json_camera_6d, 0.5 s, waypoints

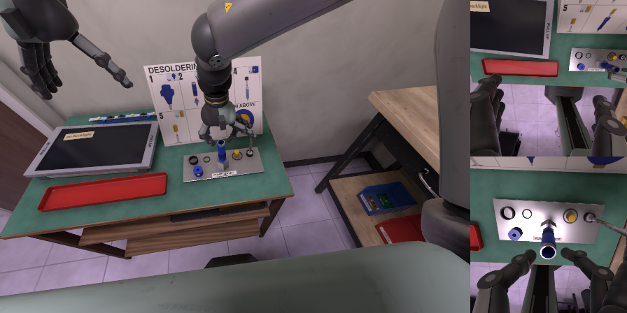R -45 -51 558, 0 59 81, 96 -23 16, 35, tips 0 -27 144, 23 103 129, 0 25 146, -23 103 129. L -305 -152 367, 0 59 81, 99 -9 7, 126, tips 0 76 145, 23 -74 147, 0 -74 147, -23 -74 147. Camera 580, 0 -59 -81
{"right": {"position": [-0.045, -0.051, 0.558], "rotation": [-0.278, -0.775, 0.567, 0.961, -0.226, 0.162], "gripper": 0.035, "thumb": [0.000, -0.027, 0.144], "index": [0.023, 0.103, 0.129], "middle": [0.000, 0.025, 0.146], "ring": [-0.023, 0.103, 0.129]}, "left": {"position": [-0.305, -0.152, 0.367], "rotation": [-0.115, -0.804, 0.584, 0.993, -0.093, 0.068], "gripper": 0.126, "thumb": [0.000, 0.076, 0.145], "index": [0.023, -0.074, 0.147], "middle": [0.000, -0.074, 0.147], "ring": [-0.023, -0.074, 0.147]}}

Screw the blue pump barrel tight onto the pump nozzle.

{"right": {"position": [-0.044, -0.043, 0.569], "rotation": [-0.904, -0.344, 0.256, 0.428, -0.730, 0.532], "gripper": 0.035, "thumb": [0.000, -0.028, 0.144], "index": [0.023, 0.102, 0.129], "middle": [0.000, 0.026, 0.146], "ring": [-0.023, 0.102, 0.129]}, "left": {"position": [-0.305, -0.152, 0.367], "rotation": [-0.115, -0.804, 0.583, 0.993, -0.092, 0.069], "gripper": 0.126, "thumb": [0.000, 0.076, 0.145], "index": [0.023, -0.074, 0.147], "middle": [0.000, -0.074, 0.147], "ring": [-0.023, -0.074, 0.147]}}
